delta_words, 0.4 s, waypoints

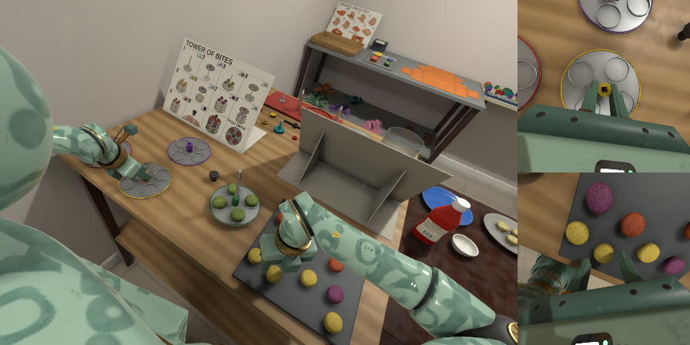R 133 547 242, 0 100 0, 99 0 16, 49. L -262 578 516, 29 86 41, 81 0 -59, 21. Base. Camera 605, 11 70 71, 99 -16 0

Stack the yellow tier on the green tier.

R right 0 tipaway 0 open 1 L right 87 up 117 near 21 cw 6 close 9 B500500500
